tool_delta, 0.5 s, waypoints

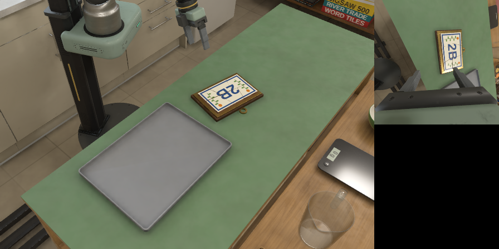R 52 701 990, 29 93 -21, 52 -34 -78, 83. Camera 864, 2 75 66, 100 -2 0

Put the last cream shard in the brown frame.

done
